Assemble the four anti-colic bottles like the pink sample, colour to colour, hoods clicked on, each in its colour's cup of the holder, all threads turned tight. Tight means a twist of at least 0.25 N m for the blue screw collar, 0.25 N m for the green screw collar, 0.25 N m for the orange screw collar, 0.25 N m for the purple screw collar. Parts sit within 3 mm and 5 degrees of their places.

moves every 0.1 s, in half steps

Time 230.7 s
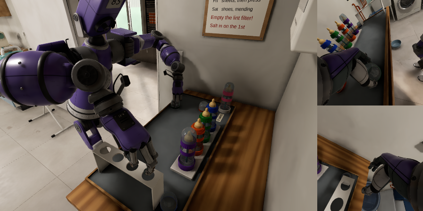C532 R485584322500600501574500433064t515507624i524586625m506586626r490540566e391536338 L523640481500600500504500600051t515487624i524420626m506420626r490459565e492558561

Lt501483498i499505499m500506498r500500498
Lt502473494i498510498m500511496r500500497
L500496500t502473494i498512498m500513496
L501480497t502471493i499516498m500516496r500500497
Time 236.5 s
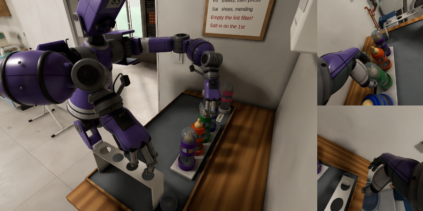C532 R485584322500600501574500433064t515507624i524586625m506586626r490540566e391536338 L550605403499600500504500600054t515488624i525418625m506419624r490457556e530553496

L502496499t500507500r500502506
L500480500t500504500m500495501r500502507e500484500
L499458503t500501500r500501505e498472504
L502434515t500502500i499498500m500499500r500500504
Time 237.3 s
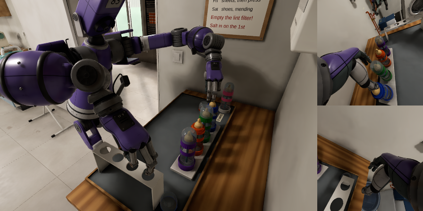C532 R485584322500600501574500433064t515507624i524586625m506586626r490540566e391536338 L553589417500600500506500600070t515496624i523411625m506410625r490459566e528547508

L531518630500506500500e476514596
L530526628501508502500e472520587
L531532627501508502500e470524579
L531548623501508502500e469526570
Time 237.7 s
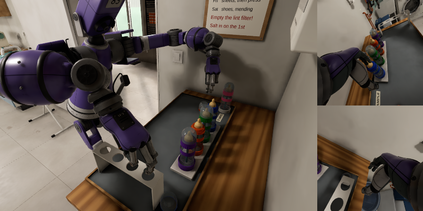C532 R485584322500600501574500433064t515507624i524586625m506586626r490540566e391536338 L559593444500600500511500599070t515496624i523410625m506410625r490459566e522551527

L528564615500506500500e471526559
L524582601500506500500
L519600585502506499500
L513606558502506499500
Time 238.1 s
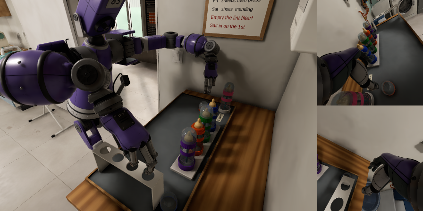C532 R485584322500600501574500433064t515507624i524586625m506586626r490540566e391536338 L564610465500600499515501599070t515496624i523410625m506410625r490459566e517557537

L511604536
L506588517500502500500
L502564506
L498534501
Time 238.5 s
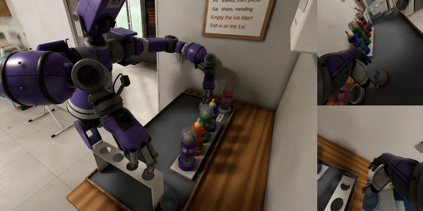C532 R485584322500600501574500433064t515507624i524586625m506586626r490540566e391536338 L566628470500600499517501598070t515496624i523410625m506410625r490459566e517562537

hold
hold
hold
L502514499
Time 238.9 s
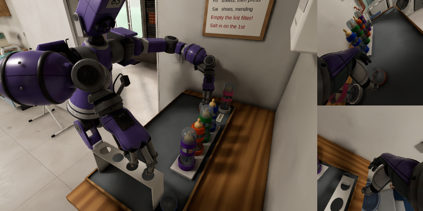C532 R485584322500600501574500433064t515507624i524586625m506586626r490540566e391536338 L566629470500600499517500598070t515496624i523410625m506410625r490459566e517563537

L502528499e506502491
L499540498
L500542500t500496500i500504500m500503500
L498536501t500494500i500506500m500505500
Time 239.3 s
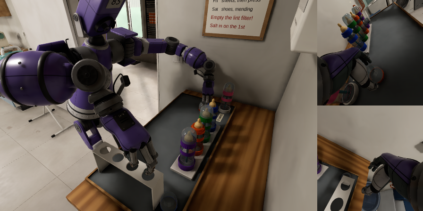C532 R485584322500600501574500433064t515507624i524586625m506586626r490540566e391536338 L566637470500600500517500598067t515494624i523412625m506412625r490459566e518564535

L500528500503500501500t500492500i500508500m500507500
L499516498t500489500i500511500m500511500
L499506498500500500500t500497500i500502500m500502500
Lt501488499i500506500m500505499r500500499
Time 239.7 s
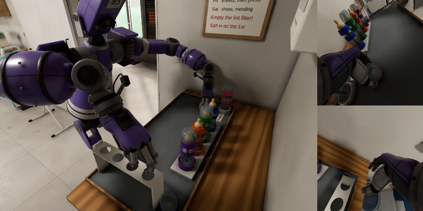C532 R485584322500600501574500433064t515507624i524586625m506586626r490540566e391536338 L566640470500600500517500598053t515488624i523419625m506419625r490459566e518566534

Lt502478497i499510499m500508498r500500497
Lt502472494i499514498m500513497
L500496500i499514498r500500497
L500480500t502472493i499518497m500515496r500500497
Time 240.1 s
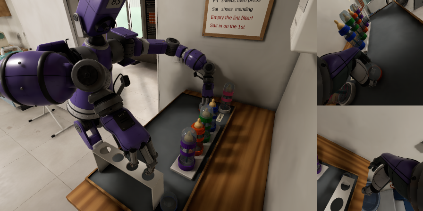C532 R485584322500600501574500433064t515507624i524586625m506586626r490540566e391536338 L566639470500600500517500598049t515484624i524420625m506419625r490459562e518566534

L500458500t502472494
L500430496r500500497
L496408490500498500500r500499497
L493388478
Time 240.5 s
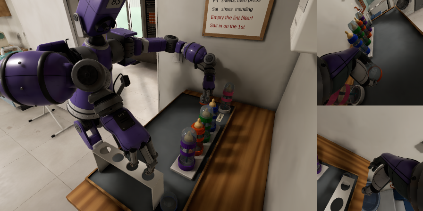C532 R485584322500600501574500433064t515507624i524586625m506586626r490540566e391536338 L565624469500600500516500599049t514485624i525421625m506420625r490459558e517562537

L488386467501496502500e501462502
L484384449t503471493i497516497m499514497r500499498e506460491
L480394435500496500500
L473412417500496500500
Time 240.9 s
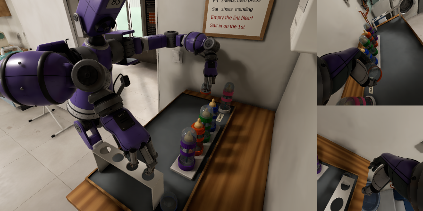C532 R485584322500600501574500433064t515507624i524586625m506586626r490540566e391537338 L561600457500600500514500599049t514485624i523421625m505421625r490458556e518554535

L469426403500496500500
L464444392500496500500
L463456386498496501500e527472435
L461464383498496501500e526470426
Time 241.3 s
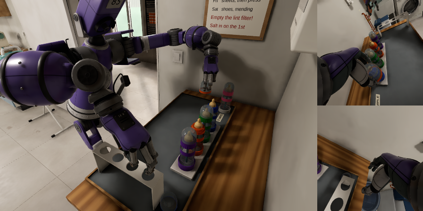C532 R485584322500600500574500433064t515507624i524586625m506586626r490540566e391536338 L554589435500600500511500599049t515485624i523421625m505421625r490458556e524549524

L461466383500494500500e523472421
L460470381500494500500e521474411
L460470381e515474408
L460474378497496499500e509472402
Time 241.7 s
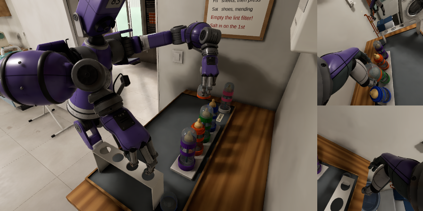C532 R485584322500600500574500433064t515507624i524586625m506586626r490540566e391536338 L546583410500600501508499600049t515485624i523421625m505421625r490458556e528543506

L460484378
L462506384499496498500
L465530394500496500500
L476562425e497520436
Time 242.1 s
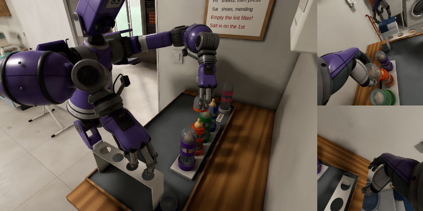C532 R485584322500600501574500433064t515507624i524586625m506586626r490540566e391536338 L538585387500600501505499600049t515485624i523421625m505421625r490458556e528541485

L489584460e500530467
L497578488
L499558498
L498532501
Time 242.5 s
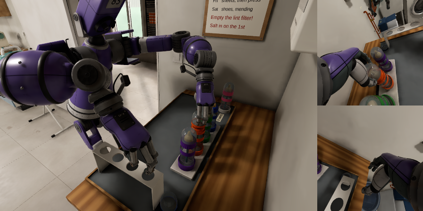C532 R485584322500600501574500433064t515507624i524586625m506586626r490540566e391536338 L537600384500600501505499600049t515485624i523421625m505421625r490458556e528547480

hold
L500502500
hold
hold
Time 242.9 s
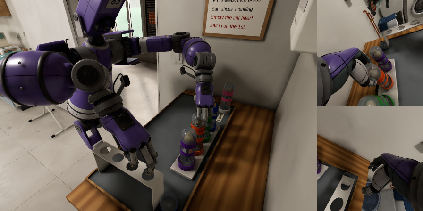C532 R485584322500600501574500433064t515507624i524586625m506586626r490540566e391536338 L537600384500600500505500600049t515485624i523421625m505421625r490458556e528548480

hold
L503500501t504465490i498520496m501516496r500499500
L503502501t504463489m501517496
L503508501i498521496
L500512500
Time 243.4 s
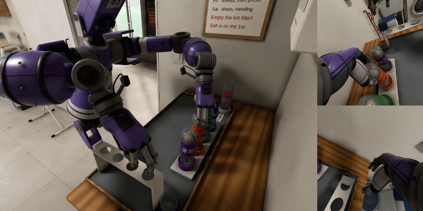C532 R485584322500600501574500433064t515507624i524586625m506586626r490540566e391536338 L537601384500600500505500600048t515484624i523421625m506420625r490457556e528549480

L500514500
L500514500
L500520500
L500526500
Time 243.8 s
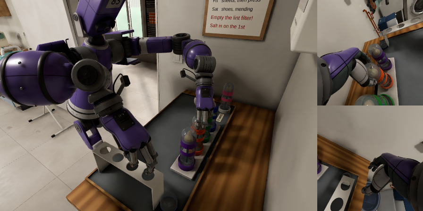C532 R485584322500600501574500433064t515507624i524586625m506586626r490540566e391536338 L537604384500600500505500600048t515484624i524421625m506420625r490457556e528550480

L500530500
L501536502
L501536502i498520496
hold
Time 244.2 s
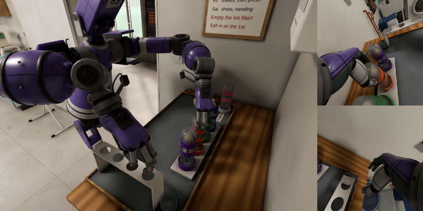C532 R485584322500600500574500433064t515507624i524586625m506586626r490540566e391536338 L537605384500600499505501600048t515485624i524422625m506421625r490457556e528551480

hold
hold
hold
R517512501497510502500t500497500i500504500m500504500 L502524503t502480497i499510499m500509499
R531526504496522505500 L502514503t501500500i500500501m500501500
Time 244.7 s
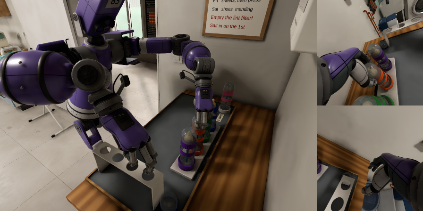C532 R485585322500600500572500431065t515507624i524587625m506587626r490540566e392536338 L537605384500600499505501600049t515486624i524422625m506421624r490457556e528551480

R542540506494536509500i500503500 L501506502t500501500i500499500m500499500
R545546507490546511500 L501500502t500501500i500499500m500498500
R544548510490552514500 Lt500501500i500498500m500498500
R540546507491554515500e619484526 L501496502t500502500i500498500m500498500
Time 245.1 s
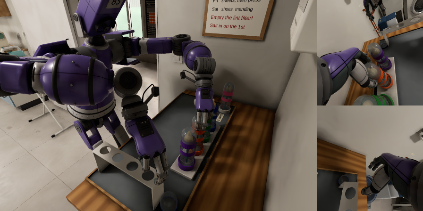C532 R494594323491600496548501412071t515504624i524590625m506590626r490540566e411533339 L537605384500600500505500600054t515488624i524419625m506419625r490457556e528551480

R537546505494554516500 L500496500t500508500i499491500m500492500r500502504e499490498
R534548505494554516500 L500494500t500506500i500493500r500501505
R531552504496552517500 L500480500t500504500i500495500m500496501r500501505
R529554505496552517500 L500464500i500501500r500501505
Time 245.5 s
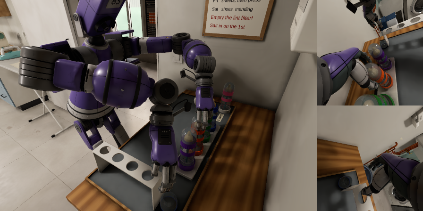C532 R500604324479598498512501401071t515504624i524590625m506590626r490540566e435535346 L537603384500600500505500600067t515494624i524412625m506412625r490458561e528549480

R528558503499552517500 L503436508500496500500t500499500i500501500r500501504
R525566503501550516500 L508420521500492500500r500501504
R514574500500542512500 L525424550500480500500e499454550
R509580499501532509500 L540436581500468500500e500458581
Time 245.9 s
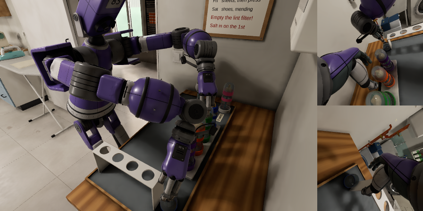C532 R505617326468595508477501403071t515504624i524590625m506590626r490540566e454549357 L540588389500600500498500600065t515494624i524413625m506413626r490459565e528542486

R503568498500516504500 L550458604500460500500e497468599
R503550501 L551476610501456502500e492482600
R501524497 L553480609500450500500e485484600
R499512498 L552488611500446500500e483490592
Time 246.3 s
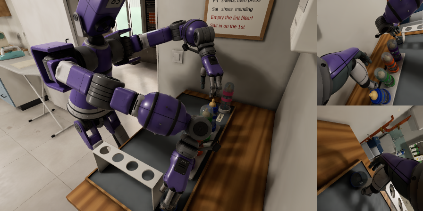C532 R505628326467594511470500405071t515504624i524590625m506590626r490540566e459558362 L550581411500600500466500594065t515493624i524413625m506413626r490459566e526537506

L552492611501446502500e478494588
L554492610501446502500
L554488610502446499500
L556492614502446499500
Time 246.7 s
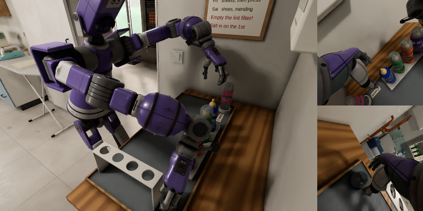C532 R505628326467594511470500405071t515504624i524590625m506590626r490540566e459558362 L561579434500600500432500574065t515493624i524413625m506413626r490459566e521537524

L553490609500452500500
L553490609500454500500e475510554
L550492601502460499500e478508543
L543492589502470499500e480510532
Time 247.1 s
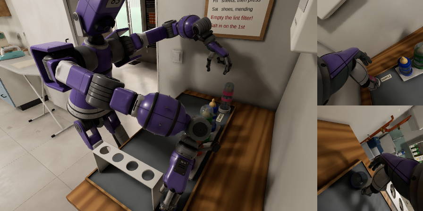C532 R505628326467594510470500405071t515504624i524590625m506590626r490540566e459558362 L572577456500600499412501548065t515493624i524413625m506413626r490459566e516539535

L534496571503478501500e485510524
L524496549503488501500e489506516
L513498525500494500500
hold
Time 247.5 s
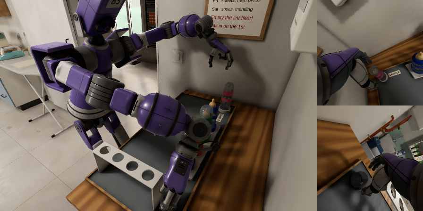C532 R505628326467594510470500405071t515504624i524590625m506590626r490540566e459558362 L578576468500600500408500538065t515493624i524413625m506413626r490459566e514541539

L500500500
hold
R500504500
R500516500
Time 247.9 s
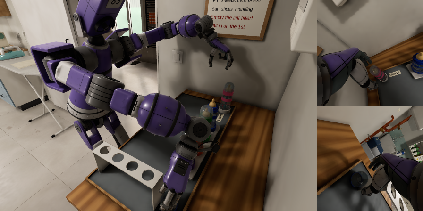C532 R505629326467594511470500405071t515504624i524590625m506590626r490540566e459558362 L578576468500600500407500538065t515493624i524413625m506413626r490459566e514541539

R500530500
R500542500
R500546500t500503500i500498500m500497500
R500540500t500505500i500496500m500495500
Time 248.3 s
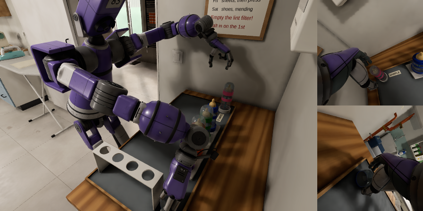C532 R505637325467594511470500405069t515505624i524589625m506589626r490540566e460564364 L578576468500600500408500538065t515493624i524413625m506413626r490459566e514541539

R500530500t500508500i500493500m500493500
Rt500511500i500489500m500489500
R500506500t500505500i500493500m500493500
Rt500507500i500497500m500496499
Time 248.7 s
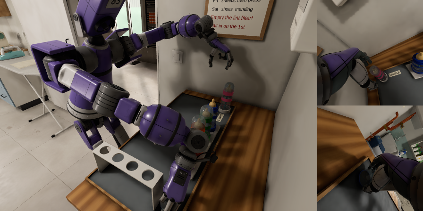C532 R505640326467594511470500405053t515512625i524581626m506580626r490540566e461567366 L578576468500600500408500538065t515493624i524413625m506413626r490459566e514541539

Rt501517498i499494499m500494498r500500497
Rt502528494i499489498m500489496
R500496500t502528494i499487498m500488497
R500480500t502529493i499484498m500485496r500500497
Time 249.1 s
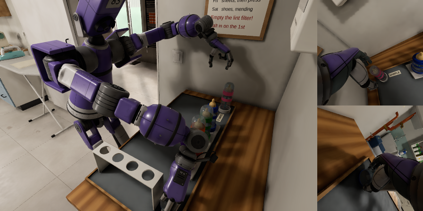C532 R505639326467594511470500405050t516516624i524581625m506580625r490541563e461567366 L578576468500600500408500538065t515493624i524413625m506413626r490459566e514541539

R500458500500498500500m500484497
R501428502500488500500r500500497
R503406505500478500500r500501497
R508388509500470500500
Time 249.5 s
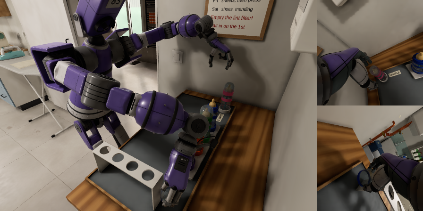C532 R506624326467594507480500402049t515516624i524580625m506579625r490541559e457556359 L578576468500600500408500538065t515493624i524413625m506413626r490459566e514541539

R513376513500464500500r500501497
R521374522500460500500
R532378532500456500500e481420500
R549392547501452502500r500501499
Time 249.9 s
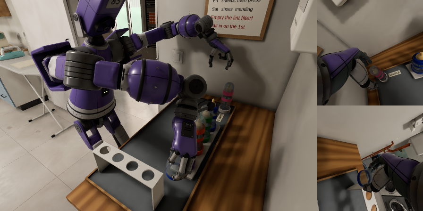C532 R511598331466594496510499401049t515516624i524580625m506579625r489542557e450539356 L578576468500600500408500538065t515493624i524413625m506413626r490459566e514541539

R562410560501452502500
R579438575500450500500
R588466586500448500500e537484547
R589488595500446500500e541494550
